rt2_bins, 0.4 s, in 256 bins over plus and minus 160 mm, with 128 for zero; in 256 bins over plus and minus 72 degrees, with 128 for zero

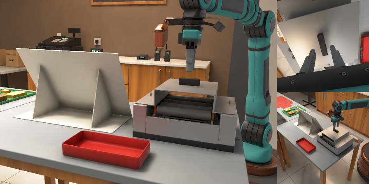R 757 32 205, 0 0 -100, 87 49 -1, 38. Camera 1440 533 296, -65 -73 -21, -75 67 3

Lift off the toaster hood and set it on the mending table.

0 128 128 111 128 128 128 167
